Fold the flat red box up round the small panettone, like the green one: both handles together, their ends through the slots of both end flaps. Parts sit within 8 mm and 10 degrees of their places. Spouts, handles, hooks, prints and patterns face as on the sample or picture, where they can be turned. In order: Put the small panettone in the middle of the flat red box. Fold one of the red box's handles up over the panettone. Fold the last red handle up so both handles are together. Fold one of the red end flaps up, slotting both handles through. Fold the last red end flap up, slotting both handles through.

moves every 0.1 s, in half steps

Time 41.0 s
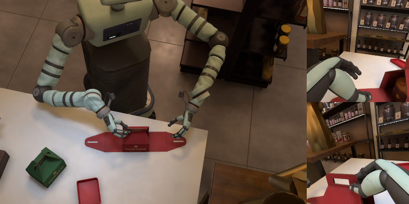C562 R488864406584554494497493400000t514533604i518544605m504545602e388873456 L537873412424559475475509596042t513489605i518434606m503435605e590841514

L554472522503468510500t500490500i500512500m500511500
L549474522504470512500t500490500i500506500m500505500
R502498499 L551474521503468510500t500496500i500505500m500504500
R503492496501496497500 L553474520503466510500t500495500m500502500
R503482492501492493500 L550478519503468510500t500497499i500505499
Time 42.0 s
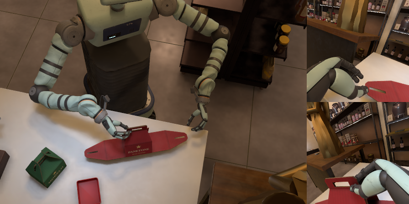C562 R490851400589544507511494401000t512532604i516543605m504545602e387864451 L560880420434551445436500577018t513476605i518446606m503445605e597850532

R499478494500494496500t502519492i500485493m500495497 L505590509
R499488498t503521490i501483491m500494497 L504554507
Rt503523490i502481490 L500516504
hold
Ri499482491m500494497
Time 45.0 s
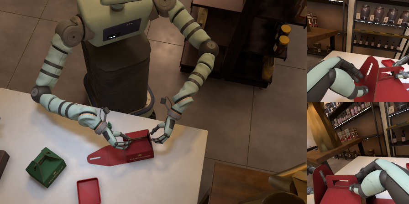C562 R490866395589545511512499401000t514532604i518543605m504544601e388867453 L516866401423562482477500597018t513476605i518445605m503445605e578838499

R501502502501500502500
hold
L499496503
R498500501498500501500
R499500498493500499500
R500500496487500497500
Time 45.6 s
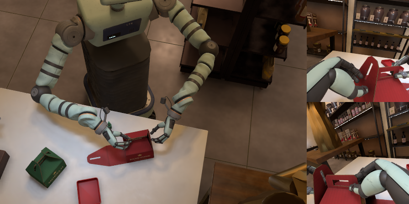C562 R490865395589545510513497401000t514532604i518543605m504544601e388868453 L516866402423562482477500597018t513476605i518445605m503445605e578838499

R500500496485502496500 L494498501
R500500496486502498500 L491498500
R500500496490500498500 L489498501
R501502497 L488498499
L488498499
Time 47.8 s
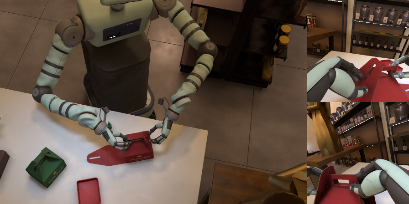C562 R490865394590544505512487402000t514533604i518544605m503544601e388871455 L514866401423561482477500597019t513476604i518444606m503445605e576838498

L487500502
hold
Li500501500
Lt501500500
Lt501500499
L494496501i500502499
L505476497502504495500
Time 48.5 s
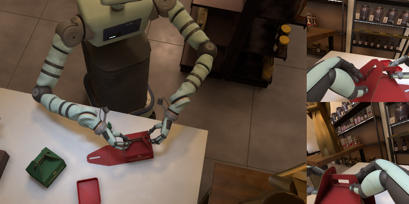C562 R490865394590544505512487402000t514533604i518544605m503545601e388870455 L513866401423561482477500597018t513475604i518445606m503445605e576838497

R504500504 L514450493503506487500
R503500505499500503500 L506434495503504483500
R502500504500500504500 L487432497504502482500
R504500503500500504500t499522490i498482491 L467444497504500478500i500499501
R504500504498500505500 L452460493503500476500
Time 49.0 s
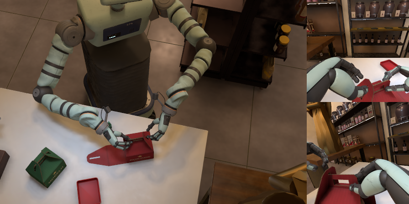C562 R491866395588546505513486402000t514533604i518544605m503545601e389870454 L510851398435575487480500598017t513475604i518446605m503445605e572825493

R502500504498500505500 L444484490503500476500
R502500504500500504500 L445504492504500478500t500500501
R502500504i499481490 L458524497503500487500e458494479
L477538498500500496500
L494538501
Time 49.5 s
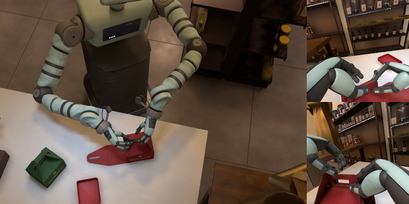C562 R491866395587548505513486402000t514533604i517544605m503545602e390870454 L500855396445583489481500598018t513476605i518445606m503445605e560820487

L501530502
L499516503
hold
L500498504
hold
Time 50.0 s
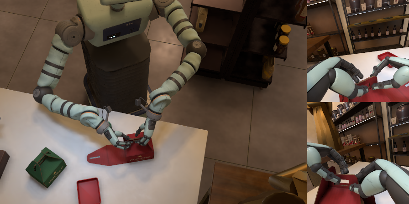C562 R491866395587548505513486402000t514533604i517544605m503545602e390870454 L499860396445583489481500598018t513475605i518445606m503445605e560823487

R501496502500500500500
hold
hold
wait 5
Rt499521491i499482491 Lt500498500i500502500m500501500
Rt499510496i500491496m500497498 Lt500494500i500507500m500505500
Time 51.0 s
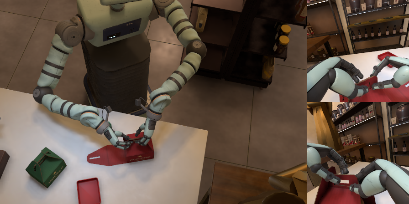C562 R491866395587548505513486402000t513532604i517544605m503544601e390870453 L500860396445583489481500598017t513475605i518446606m503446605e560823487

Rt501500500i500501500m500501500
Rt500499500 Lt500494500i500507500m500505500
Rt500499500i500502500m500502500 Lt500494500i500507500m500505500
Rt499498499i500502499m500502500 Lt500494500i500507500m500505500
Rt499497500i500503500m500504501 Lt500495500i500502499m500505500
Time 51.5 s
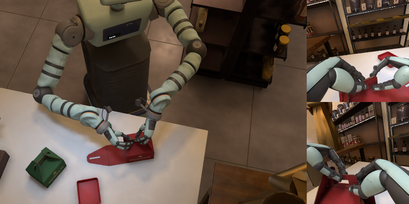C562 R491866395587548505513486402003t514530604i518546605m503546601e390870453 L500860396445583489481500598002t513468605i518453607m503453606e560823487

Rt499494500i500508500m500507502 Lt500497499i499504499m500502500
Rm500507502 Lt501486495i499511496m500503498
Rm500505502 Lt502476489i498517493m501506496
Rm500503502 Lt503471485i498520490m501508495
R497496504503500501500 Li497520490
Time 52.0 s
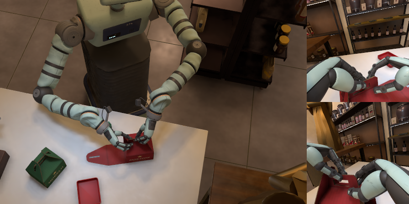C562 R491866395587548505513486402017t513524604i518554605m503553604e390870453 L500860396445583489481500598000t513466605i518455606m504455605e560823487

R492496502505500502500
R480494497512498505500 Li498521490
R464488491522496509500
R455496491523496511500
R453516492513494512500
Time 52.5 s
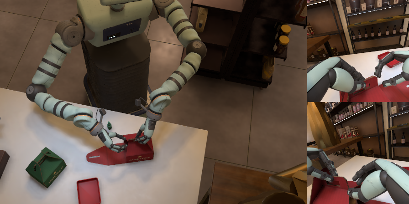C562 R484865393584552514515501401018t513524604i518554605m503554605e383860451 L499860396445583489481500598000t513465605i518455606m504455605e560823487

R463540494501492511500
R476562497495494507500
R489576501494496505500
R502580504
R506558504498500501500
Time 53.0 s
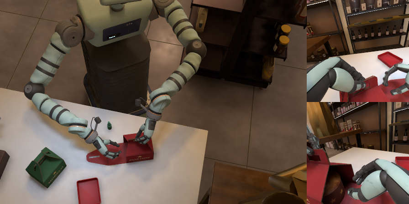C562 R478883392580557517520501402018t513524604i518554605m503554605e381865455 L499860396445583489481500598000t513465605i518455606m504455605e560823487

R504524504
hold
hold
hold
hold
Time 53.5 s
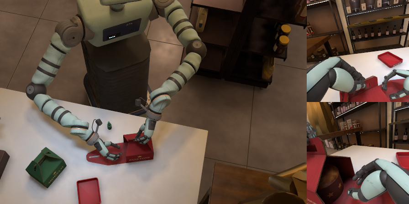C562 R478887392580557517520500402018t513524604i518554605m503554605e382867456 L499860396445583489481500598000t513465605i518455606m504454605e560823487

hold
R502494504 L503496505
hold
hold
R502496504501502502500
R505498509506512508500
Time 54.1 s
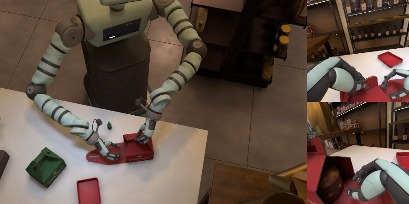C562 R478887392580558516520501402018t513524604i518554605m503554605e382867456 L500860396445583489481500598000t513465605i518455606m504454605e561823487

R510500515512522514500
R513500516515528517500
R513500516516530519500
R510500515514530520500
R512498514514528518500
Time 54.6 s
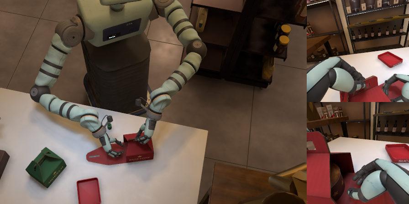C562 R481888395574567507496514401018t513524604i518554605m503554605e387868454 L500860396445583489481500598000t513465605i518455606m504454605e561823487

R518500513511520512500
R524498512506512508500
R524496508503506505500
R521498503
R518496500
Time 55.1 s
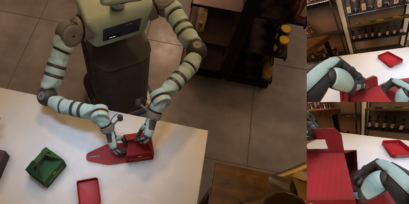C562 R486889397568573502481520404018t513524604i518554605m503554605e395869451 L500860396445583489481500598000t513465605i518455606m504454605e561823487

R514496497
R509496495
hold
R485496501t501501500 Lt504474487
R469496500
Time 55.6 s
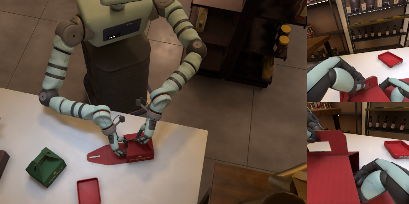C562 R487889396568573502481520404018t512524604i518554605m503554605e396869450 L500860396445583489481500598000t513465605i518455606m504454605e561823487

R476496501
hold
hold
hold
R456482498493496495500 L502496504
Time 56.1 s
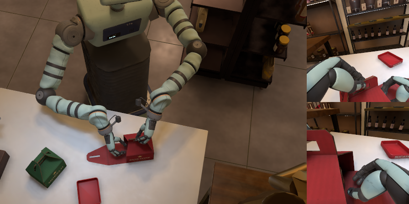C562 R484889395568573502481520404017t513525604i518554605m503554605e393869451 L500860396445583489481500598000t513465605i518455606m504454605e561823487

R412468491486494489500 L502494504
R393472492483496488500 L504488504500502500500
R392482494481500489500 L511482504500504500500
R397492496482504491500 L523476506
R405502499485506492500 L536470509500502500500
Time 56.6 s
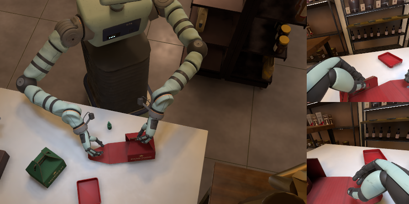C562 R457883392575566492484506401017t513525604i518554605m503554605e369863465 L502857397445583490482500598000t513465605i518455606m504454605e562822488

R426512499487504493500 L540464509
R446520500491502496500 L536458509
R471516501 L522450507
R490508503 L512448505
R497502504 L504466504
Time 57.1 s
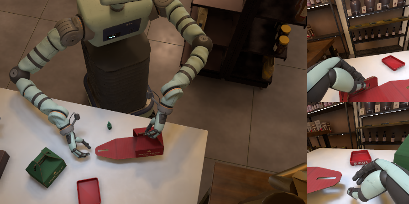C562 R444888392577562486482500402017t513525604i518554605m503554605e362863474 L510846398445583491483500599000t513465605i518455606m504455605e566817490

L502486504
hold
hold
R523498506500504500500 L502496504499500503500
R545500509500506500500
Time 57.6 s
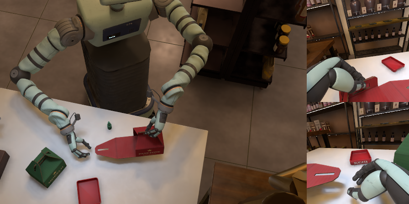C562 R444888392577563486482500402017t513525604i518554605m503554605e363865474 L510845398445583491483500599000t513465605i518455606m504455605e567817490

R554496504498504501500 L502498504501500502500
R551492499498502501500 L502502504501500502500
R545476495499502498500 L502514504
R541458497 L502526504
R541446502500498500500 L500538504
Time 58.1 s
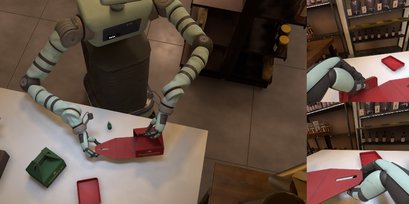C562 R458884391577562483478500402017t513525604i517554605m503554605e373871468 L510848398444582491483499599000t513465605i518455606m504455605e567819490

R546442506500494500500 L499544503
R550442506500490500500 L499542503
R553446507500486500500t500499500 L500536504
R558454509500482500500 L500524504
R563460509499480498500 L500510504
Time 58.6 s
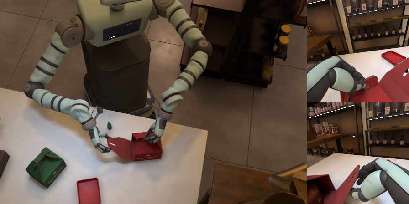C562 R473870393578562492489500401017t513524604i517554605m503554605e380866457 L510859398443582491483499599000t513465605i518455606m504455605e567825490

R565468510499478498500
R570478509500476500500
R569488508500476500500t499500500
R564494508499480498500
R549496509499488498500 L504502504500500500500
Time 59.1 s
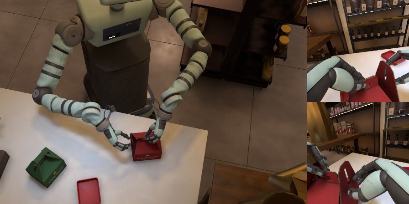C562 R491866395578562508510500401018t512524604i517554605m503554605e392864449 L509860398443582491483500599000t514465605i518455606m504455605e567825490

R533496508500494500500t501500500
R522496504t501500500
R517498503 L502502504
R516500505i501500500
R519500506
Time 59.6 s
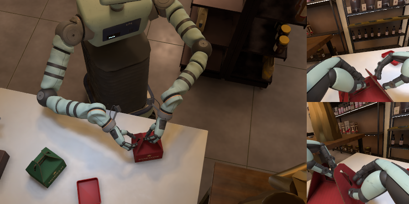C562 R496866396578562510513500401017t511525604i517555605m503554605e397864447 L510860397443582490483500599000t514465605i518455606m504455605e567825490

Rt502499501i501499500
hold
Rt503499501
Rt504499501
Rt505495501i500503500m500503500 Lt502480491i499516493m500505498
R498488505t505488501i500510500m500509500 Lt501493497i500506498m500502499
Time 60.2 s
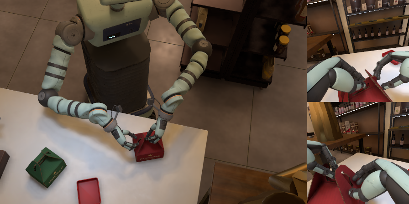C562 R497866396578562510513500401017t510525604i518554605m503554605e398865447 L511860398444582491483500599000t513465605i517455606m504455605e568826490

R488476506t506484501i500514500m500511501 Lt500501500i501500500m500499500
R479468506t504484500i500509500 Lt500501500i501499500m500499500
R475466504t499495499m500504500 Lt500501500i500498500m500498500
R475466504t497501499i500499500 Lt500502500i499497500m500498500
R477466503t497504500 L499496503t500506500i500493500m500494500
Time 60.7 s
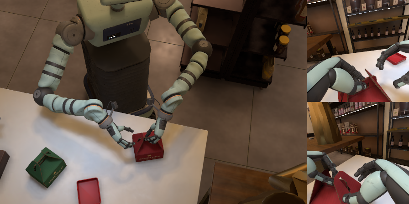C562 R492859396578562510513500401042t514510604i518566605m503565605e393860446 L510860398443582491483499599003t513468605i517452607m504452605e567826490

R478466505500502500500 L500484504t500511500i500487499m500488500
R478466505 L502470504t500515500i500485499m500488500e497482499
R478468505 L502458504t500515500i500487499m500487501
R478468505 L503450505500498500500i500493499m500491500
R479470504 L513444507499494503500m500495500
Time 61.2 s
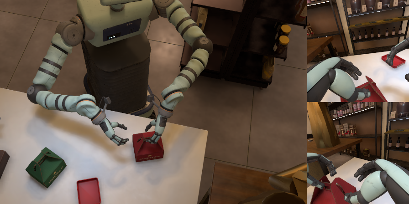C562 R486850397578561509512500401039t513513605i518565605m503565605e387855446 L510852398443582490483499598037t513485605i517435605m504436605e567820490

R484474504 L524438508498490505500
R491482505 L532432511496486506500
R497490504 L533434512496484506500
R499494503 L522456509500488504500
L509484504501496502500
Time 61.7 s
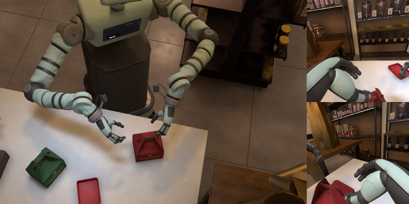C562 R483847397578562509512500401039t513513605i518565605m503565605e385852446 L517837399441579482471500596040t513487605i517434605m504435605e572812495

R501498502500502500500 L501496502
hold
hold
hold
hold
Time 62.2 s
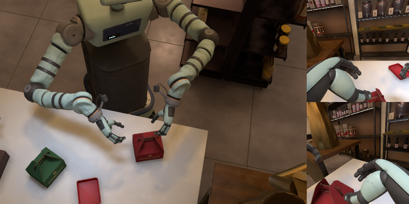C562 R483847397578561509511500401039t513513605i518565605m503565605e385852446 L517837399441579482471500596040t513487605i517434605m504435605e572812495

hold
hold
hold
hold
hold
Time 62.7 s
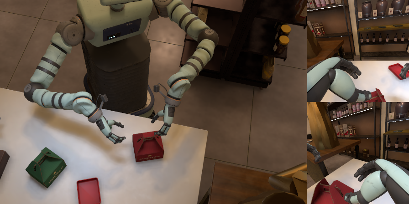C562 R483847397578561509511500401039t513513605i518565605m503565605e385852446 L517837399441579482471500596040t513487605i517434605m504435605e572812495

done
